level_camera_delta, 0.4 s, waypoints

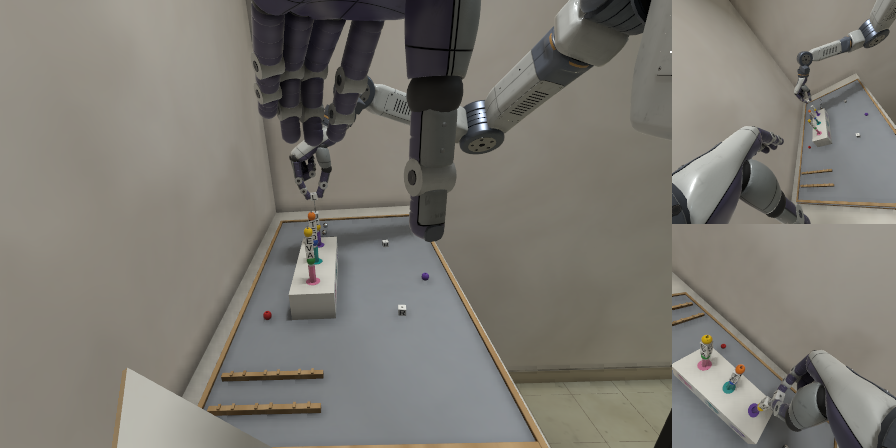R -63 216 688, 2 100 -7, -99 1 -16, 2, tips 16 34 124, 16 58 125, 6 45 62, -10 43 56, -22 41 51. L 16 45 198, -11 97 23, 39 26 -88, 96, tips 15 12 123, 21 -106 124, 4 -106 125, -13 -107 122, -28 -104 102. Base. Camera 408, -3 39 92, 100 7 0

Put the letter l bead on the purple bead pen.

R501522501500500500498t501511496i501489496m500500500r500500500l501500500 L500500500 B500501500
